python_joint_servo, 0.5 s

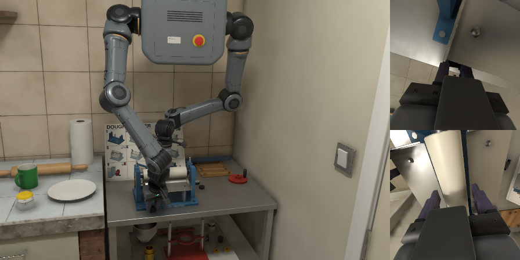R joints 14 5 -100 86 -48 -73 49, 22 61 123, 0 -1 -100, 99 13 0, 72. L joints -39 7 -66 52 56 -11 56, -122 120 21, 38 11 -92, 29 -96 0, 27. Torso joints 763. Base. Camera -1437 147 761, 95 -14 -29, -14 -99 4
right.servo_j([0.238, 0.094, -1.754, 1.499, -0.830, -1.276, 0.863])
right.gripper.move(0.072)
left.servo_j([-0.689, 0.124, -1.146, 0.913, 0.985, -0.189, 0.974])
left.gripper.move(0.027)
torso.move(0.763)
base.move(0.000, 0.000, 0.000)

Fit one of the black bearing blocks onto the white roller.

right.servo_j([-0.144, 0.174, -1.236, 1.813, -1.178, -1.661, 0.716])
left.servo_j([-0.843, 0.248, -1.209, 1.251, 1.136, -0.234, 0.796])
left.gripper.move(0.000)
